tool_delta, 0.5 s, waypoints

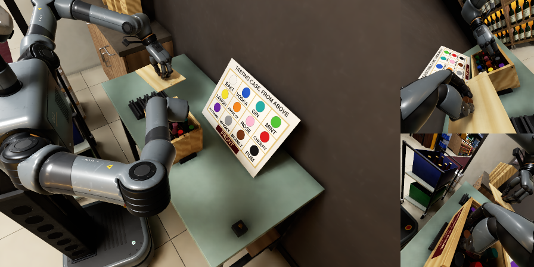R -146 772 666, -1 100 2, -49 -2 87, 19, tips 17 28 124, 25 63 125, 6 64 125, -14 43 56. L -171 698 913, 2 100 -2, -79 3 62, 12, tips 16 -32 123, 25 -58 124, 6 -62 124, -14 -43 56. Base. Camera 911, 0 77 64, 100 1 0

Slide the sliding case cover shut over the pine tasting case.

R502497465500500500503t500500500i500503499m500502500r500498508 L500500499500500500488t502481493i500506498m500511495r500501501 B500500500
